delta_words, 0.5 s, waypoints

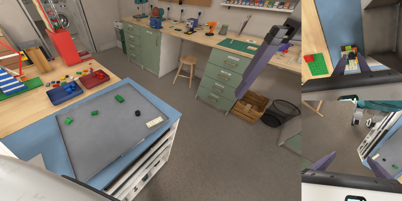R 269 179 183, 0 100 0, -94 0 34, 128. L -766 442 82, 0 100 0, 69 0 -72, 42. Base. Head 20 45. Camera 1367, 0 71 71, 100 0 0

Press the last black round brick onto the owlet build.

R right 0 L right 76 up 15 away 66 cw 1 open 3 B500500500 E499500
